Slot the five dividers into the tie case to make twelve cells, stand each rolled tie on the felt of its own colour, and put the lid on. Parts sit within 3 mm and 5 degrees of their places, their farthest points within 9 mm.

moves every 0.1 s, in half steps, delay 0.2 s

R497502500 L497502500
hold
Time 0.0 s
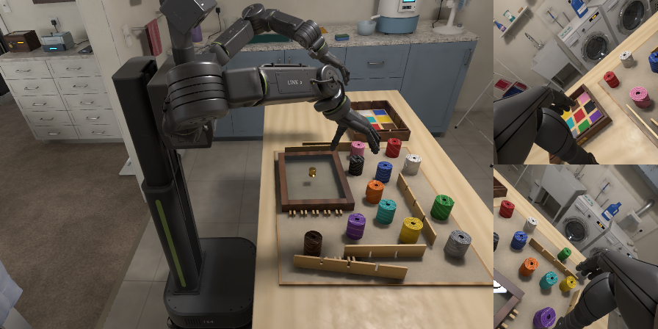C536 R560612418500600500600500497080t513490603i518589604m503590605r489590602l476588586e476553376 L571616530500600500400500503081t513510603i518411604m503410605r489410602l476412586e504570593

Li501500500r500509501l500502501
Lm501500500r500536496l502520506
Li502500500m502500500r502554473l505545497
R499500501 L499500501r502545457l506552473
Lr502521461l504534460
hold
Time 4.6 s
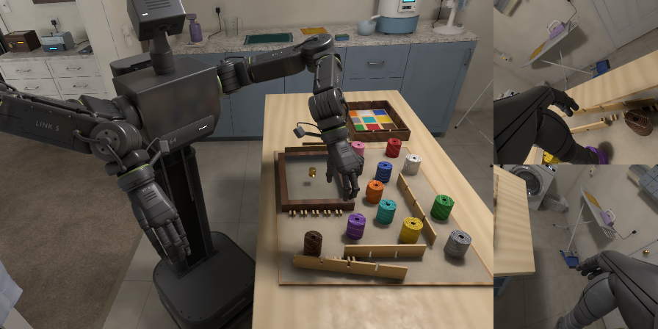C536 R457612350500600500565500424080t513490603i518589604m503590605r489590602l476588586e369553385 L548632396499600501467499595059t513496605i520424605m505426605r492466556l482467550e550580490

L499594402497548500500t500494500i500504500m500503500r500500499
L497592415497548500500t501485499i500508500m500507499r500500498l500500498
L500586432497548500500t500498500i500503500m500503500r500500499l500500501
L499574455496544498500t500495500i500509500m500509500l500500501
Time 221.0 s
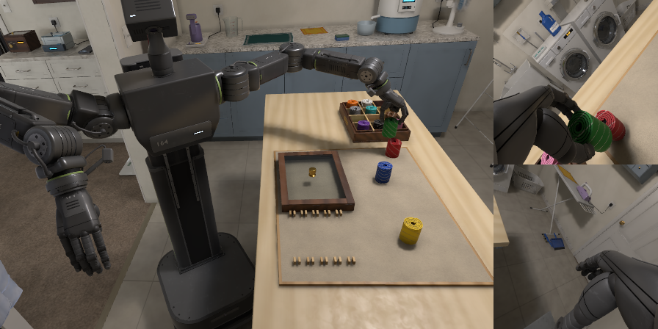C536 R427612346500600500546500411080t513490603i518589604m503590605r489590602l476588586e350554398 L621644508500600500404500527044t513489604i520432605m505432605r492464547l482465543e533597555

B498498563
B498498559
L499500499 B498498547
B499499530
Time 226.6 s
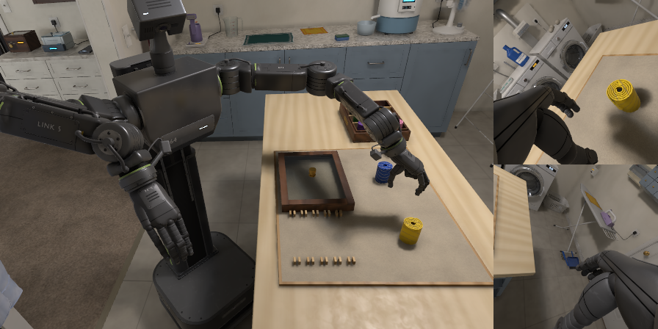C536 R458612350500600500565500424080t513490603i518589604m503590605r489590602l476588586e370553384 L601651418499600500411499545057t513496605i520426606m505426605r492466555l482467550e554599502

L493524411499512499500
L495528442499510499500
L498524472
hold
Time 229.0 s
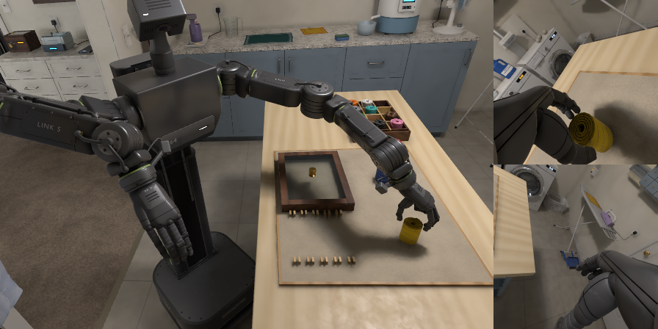C536 R458612350500600500565500424080t513490603i518589604m503590605r489590602l476588586e370554384 L601662398500600500415500552049t513491605i520430606m505430605r492466555l482467550e547607477

Lt500501500i500500499m500501500
Lt500495500i500502500m500502500l500500499
Lt501490499i500504500m500504499r500500498l500500498
Lt501487499i500506500m500506499
Lr500500497l501500498
L499498501t501487498i499507499m500507498l501500498
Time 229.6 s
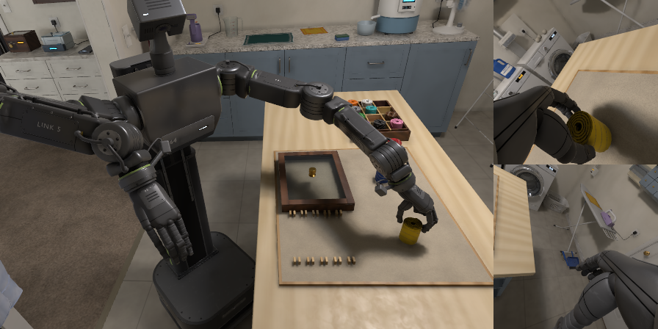C536 R458612350500600500565500424080t513490603i518589604m503590605r489590602l476588586e370554384 L601663398500600500415500552044t513489605i520432606m505433605r492466553l482467548e546607477

L499484501r500500498
L500464503r500500498l500500498
L501434507r500500498l500500498
L504408519e516450526
L513392543m500506499r500500498l500500498e524442549
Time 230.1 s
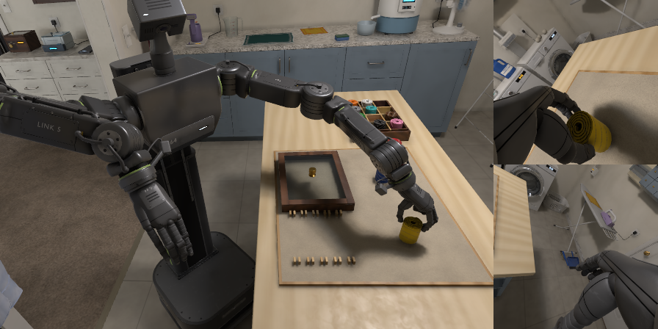C536 R458612350500600500565500424080t513490603i518589604m503590605r489590602l476588586e370554384 L601661398500600500415500552044t513489604i520433605m505434605r492466551l483467546e547605478

L521388570e530442573
L533410603500498500500e532452596
L541436626500496500500r499499499l500499499
L546464643
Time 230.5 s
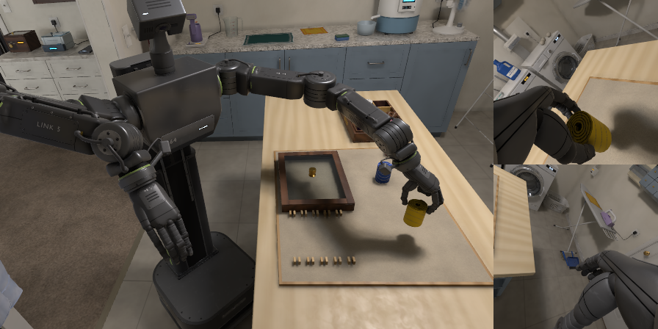C536 R458612350500600500565500424080t513490603i518589604m503590605r489590602l476588586e370553384 L603645404500600500415501552044t513489604i520432605m505434605r492466549l482467544e551597487

L550482650501494501500
L550494653
L550498653501494501500r500499499l500499499
L550500653
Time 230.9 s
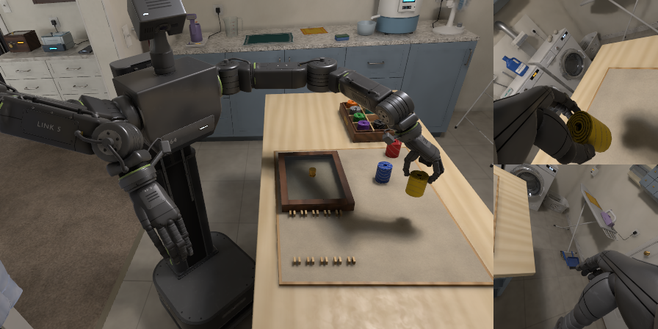C536 R458612350500600500565500424080t513490603i518589604m503590605r489590602l476588586e370554384 L610639425500600500414501550044t513489604i520432605m505433605r491466548l482466543e554595506

L550500653500494500500
L550500653
L550502653500496500500
L551500652500496500500
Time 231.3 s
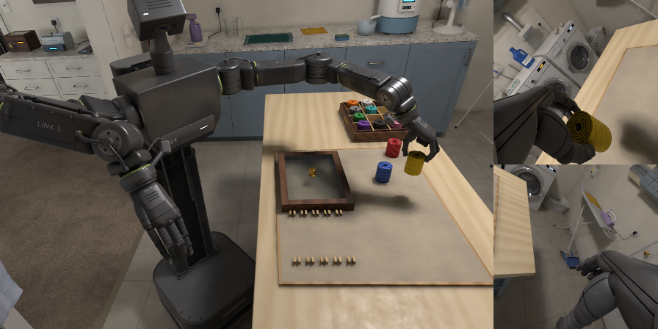C536 R458612350500600500565500424080t513490603i518589604m503590605r489590602l476588586e370554384 L618639447500600500412500548044t513489604i520432605m505433605r491465547l482465543e553597522

L550500653500494500500
L551500652
L550500653501494499500
L550502653
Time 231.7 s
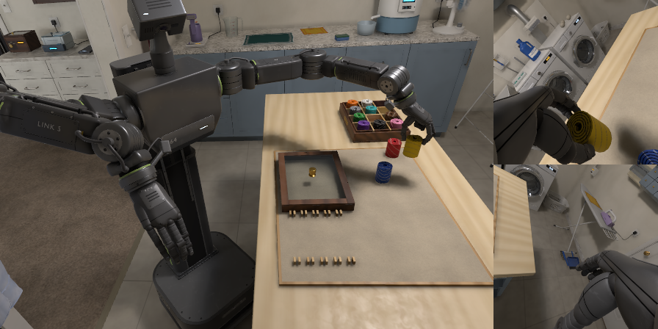C536 R458612350500600500565500424080t513490603i518589604m503590605r489590602l476588586e370554384 L626639470500600500411500546044t513489604i520432605m505433605r491465547l482465543e550597534

L548504649501496499500
L544510639500496500500
L539516622500496500500
L529524593500496500500
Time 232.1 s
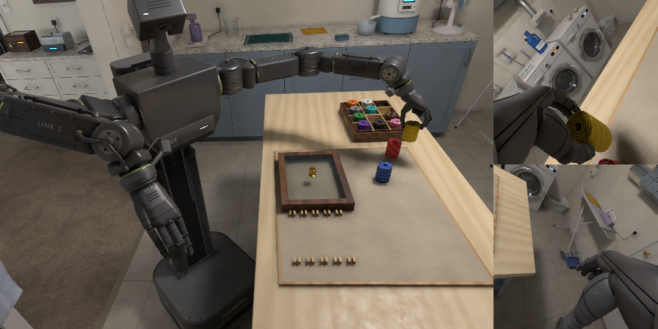C536 R458612350500600500565500424080t513490603i518589604m503590605r489590602l476588586e370554384 L633639490500600500410500544044t513489604i520432605m505433605r491465547l482465543e548598540

L519528562501496499500
L509522533
hold
L500506506
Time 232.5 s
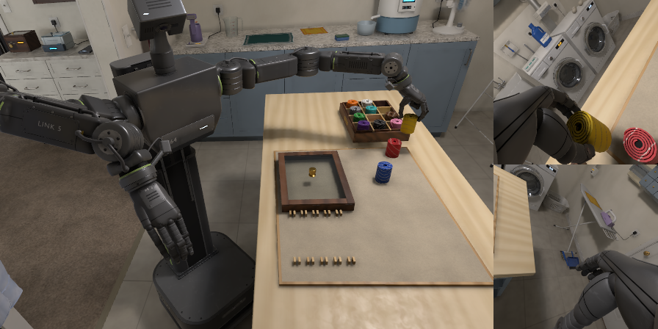C536 R458612350500600500565500424080t513490603i518589604m503590605r489590602l476588586e370554384 L638642506500600500410500543044t513489604i520432605m505433605r491465547l482465543e548598542

hold
hold
hold
hold
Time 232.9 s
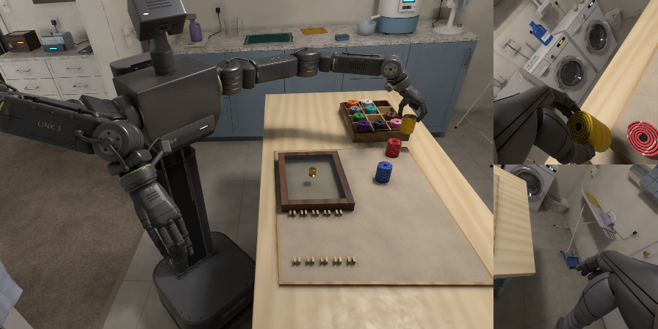C536 R458612350500600500565500424080t513490603i518589604m503590605r489590602l476588586e370554384 L639644508500600500409500542044t513489604i520432605m505433605r491465547l482465543e548599542

hold
L496500498
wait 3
B499501500
B495505500
B487513500
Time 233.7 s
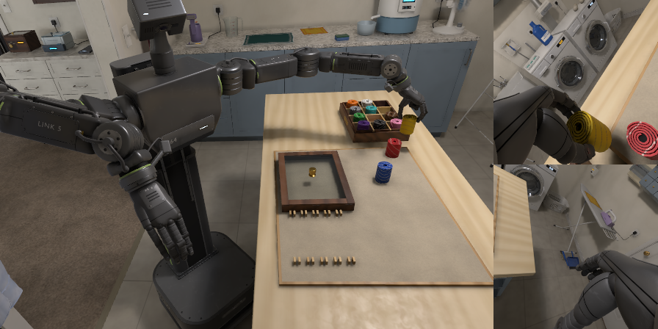C536 R458612350500600500565500424080t513490603i518589604m503590605r489590602l476588586e370554384 L639644508500600500409500542044t513489604i520432605m505433605r491465547l482465543e547599542

B477523500
B468533500
B461540500
L500502506 B456545500
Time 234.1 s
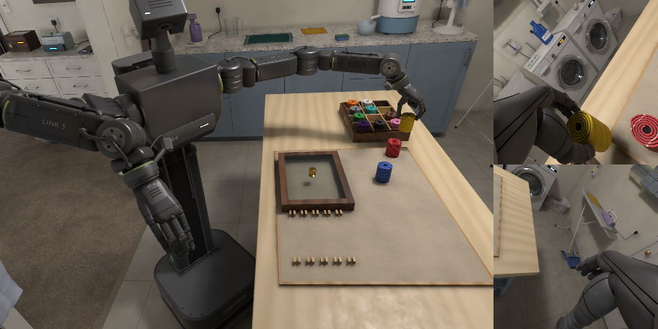C536 R459613356500600501565500424080t513490603i518589604m503590605r489590602l476588586e370554390 L639643513500600501409500542044t513489604i520432605m505433605r491465547l482465543e548599549

B453547500
Lt500487499r500499500 B453547500
B456544501
B460540501
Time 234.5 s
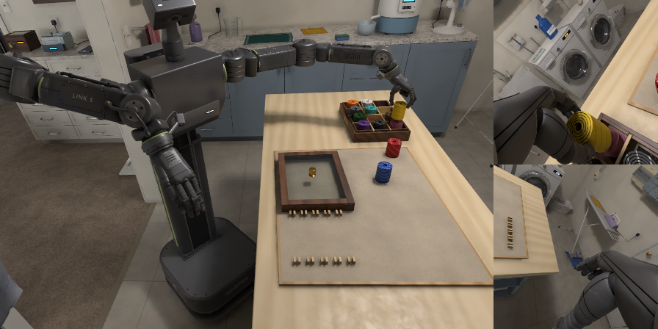C536 R461612385500600500565500424080t513490603i518589604m503590605r489590602l476588586e373554422 L641644542500600500409500542044t513489604i520432605m505433605r491465547l482465543e550599580

B466534500
B474526500
B484517500
hold
